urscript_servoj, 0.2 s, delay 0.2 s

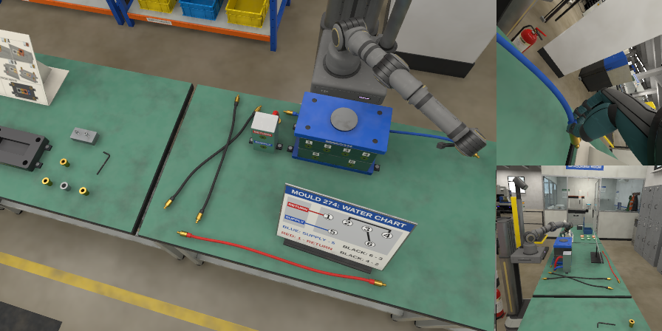R joints -29 66 41 42 5 81 -122, 359 463 121, 5 31 -95, -97 25 3, 7, tips 13 27 104, 18 48 107, 3 47 105. Torso joints 581. Base. Camera 1066 -46 1268, -38 -16 -91, -25 97 -7
servoj([-0.5134, 1.1545, 0.7227, 0.7400, 0.0891, 1.4185, -2.1272])
rq_move(232)
set_thumb([0.013, 0.027, 0.104])
set_index([0.018, 0.048, 0.107])
set_middle([0.003, 0.047, 0.105])
set_torso([0.581])
set_base([0.000, 0.000, 0.0000])

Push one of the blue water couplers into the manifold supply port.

servoj([-0.5404, 1.1198, 0.6804, 0.5656, 0.1247, 1.3552, -1.8247])
rq_move(255)
set_thumb([0.016, 0.052, 0.094])
set_index([0.016, 0.027, 0.098])
set_middle([0.004, 0.039, 0.101])
set_base([0.000, 0.000, -0.0005])
